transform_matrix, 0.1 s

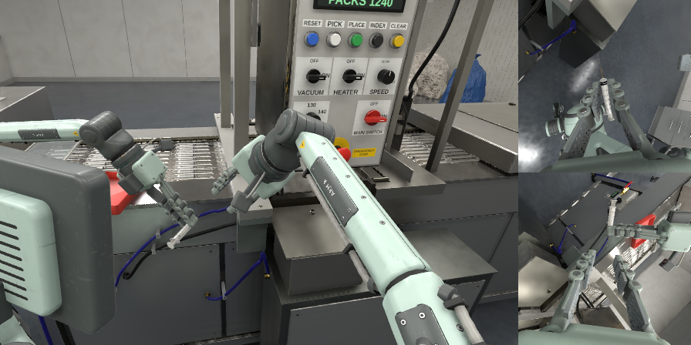R 454 -50 1131, 18 66 -73, -9 75 66, 34. L 436 53 1044, 31 -50 -81, 4 -85 53, 12. Camera 58 -368 1446, 75 47 -46, 55 -83 4
right matrix: -0.980 -0.087 0.178 0.454 0.054 0.746 0.664 -0.050 -0.191 0.660 -0.726 1.131; gripper: 0.034
left matrix: 0.950 0.036 0.311 0.436 0.195 -0.845 -0.498 0.053 0.245 0.533 -0.810 1.044; gripper: 0.012

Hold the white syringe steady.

right matrix: -0.985 -0.132 0.109 0.424 -0.039 0.793 0.608 -0.019 -0.166 0.595 -0.787 1.103
left matrix: 0.951 0.037 0.308 0.435 0.195 -0.844 -0.500 0.052 0.242 0.535 -0.810 1.045; gripper: 0.000
